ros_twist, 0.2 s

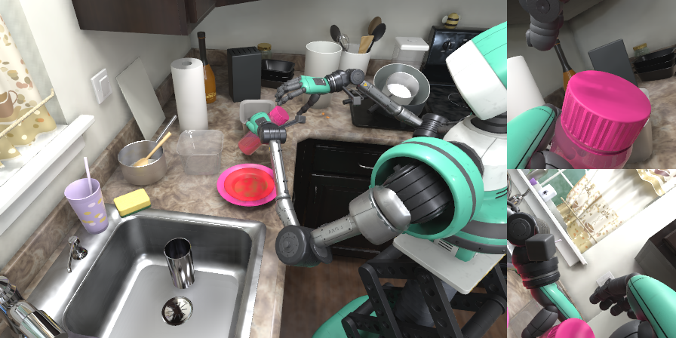R 553 72 1136, 43 51 -75, 12 79 60, 87, tips 15 -3 124, 21 98 125, 4 99 125, -12 99 122, -28 98 105. L 619 121 1026, 39 -40 -83, -88 10 -46, 44, tips 16 -15 124, 21 -71 125, 4 -77 125, -13 -81 122, -28 -77 109. Camera -172 760 1669, 63 -47 -62, -59 -81 1

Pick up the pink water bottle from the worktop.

right_twist: {linear: {x: 0.037, y: 0.052, z: -0.066}, angular: {x: -0.11, y: 0.05, z: -0.05}}
right_gripper: {position: 0.083}
right_thumb: {thumb_x: 0.000, thumb_y: 0.000, thumb_z: 0.000}
right_index: {index_x: 0.000, index_y: 0.000, index_z: 0.000}
right_middle: {middle_x: 0.000, middle_y: -0.003, middle_z: 0.000}
right_ring: {ring_x: 0.000, ring_y: -0.015, ring_z: 0.000}
right_little: {little_x: 0.000, little_y: 0.000, little_z: 0.000}
left_twist: {linear: {x: 0.000, y: 0.000, z: 0.000}, angular: {x: 0.00, y: 0.00, z: 0.00}}
left_gripper: {position: 0.029}
left_thumb: {thumb_x: 0.000, thumb_y: 0.000, thumb_z: 0.000}
left_index: {index_x: 0.000, index_y: 0.000, index_z: 0.000}
left_middle: {middle_x: 0.000, middle_y: 0.000, middle_z: 0.000}
left_ring: {ring_x: 0.000, ring_y: 0.000, ring_z: 0.000}
left_little: {little_x: 0.000, little_y: 0.000, little_z: 0.000}
